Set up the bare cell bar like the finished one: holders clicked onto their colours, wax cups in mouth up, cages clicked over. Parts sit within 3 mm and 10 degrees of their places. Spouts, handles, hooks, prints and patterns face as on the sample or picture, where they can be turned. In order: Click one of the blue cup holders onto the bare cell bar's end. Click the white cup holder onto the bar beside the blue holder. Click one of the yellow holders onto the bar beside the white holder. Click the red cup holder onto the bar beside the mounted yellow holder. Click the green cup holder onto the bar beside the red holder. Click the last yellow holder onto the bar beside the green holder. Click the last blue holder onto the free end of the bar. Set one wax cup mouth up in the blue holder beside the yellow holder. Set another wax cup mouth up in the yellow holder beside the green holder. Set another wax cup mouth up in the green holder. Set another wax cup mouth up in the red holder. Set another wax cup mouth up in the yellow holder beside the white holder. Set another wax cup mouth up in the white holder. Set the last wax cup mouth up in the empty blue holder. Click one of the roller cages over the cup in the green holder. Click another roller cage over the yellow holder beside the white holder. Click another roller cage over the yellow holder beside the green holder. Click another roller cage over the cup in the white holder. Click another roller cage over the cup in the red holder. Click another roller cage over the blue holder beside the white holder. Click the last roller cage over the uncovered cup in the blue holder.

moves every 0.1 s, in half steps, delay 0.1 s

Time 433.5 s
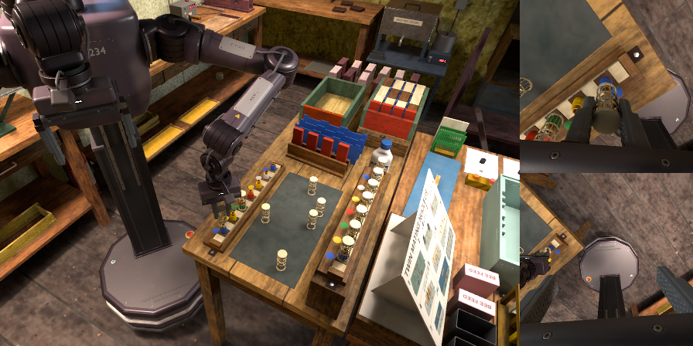C542 R430594364500600500410500456110e355511405 L477688407500600500405500468026e516598465

L498508501
L499520503
L499526503
L498526501499500498500
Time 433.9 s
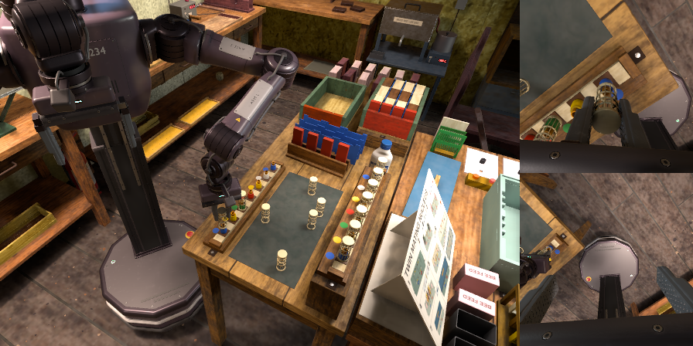C542 R430594364500600500410500456110e355511405 L477691407499600500405500468026e516599465

L498526501
L498524501
L498520501
L496514501
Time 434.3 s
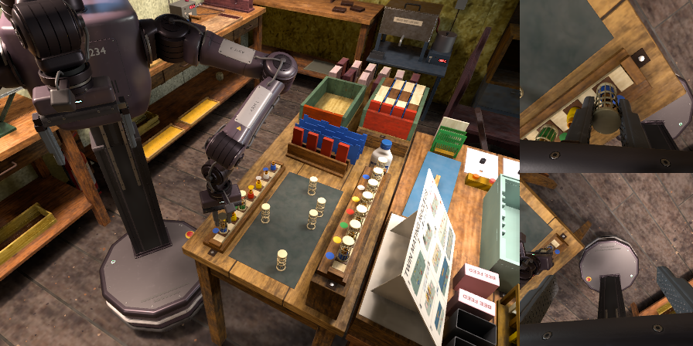C542 R430594364500600500410500456110e355511405 L477697407500600500405500468026e515602464

L496506501
hold
hold
L498486501
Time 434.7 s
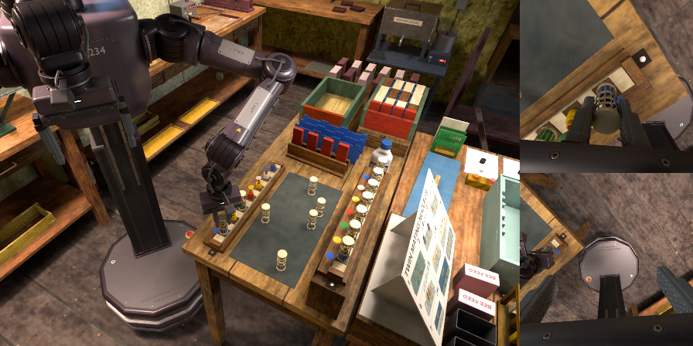C542 R430594364500600500410500456110e355511405 L477698407500600500405500468026e515602464

L496468501
L496452501
L499450503e506474500
L504468511e508468504
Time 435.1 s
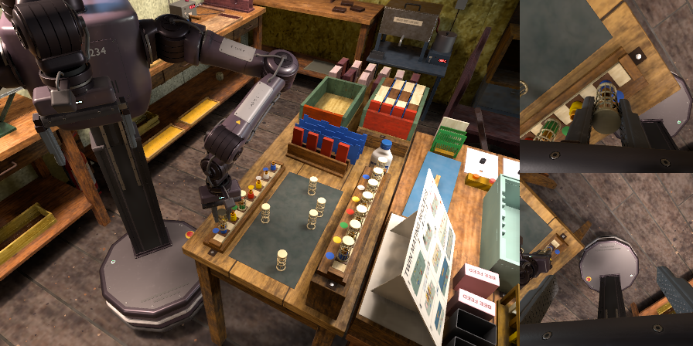C542 R430594364500600500410500456110e355511405 L477689407500600500405500468026e516598465

L510488524e506476517
L519498542
L527500554
L523498547
